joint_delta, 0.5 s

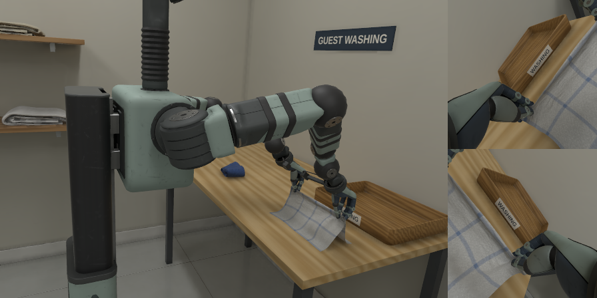R joints 108 13 41 84 32 15 -23, 621 -102 95, 4 0 -100, 100 9 4, 0, tips 12 32 105, 21 41 105, 5 42 106, -10 38 103. L joints 85 29 86 83 55 32 -48, 614 118 97, 3 0 -100, -100 6 -3, 0, tips 15 -35 105, 24 -42 106, 5 -41 105, -11 -39 102. Torso joints 760. Base. Camera -146 -829 548, 42 87 -26, 91 -42 6

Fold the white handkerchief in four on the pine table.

R549541511617502606511500t502521491i496489496m500492496r500501500 L523547494629499591565500t501477490i493511495m499505497r500499500 B500500500
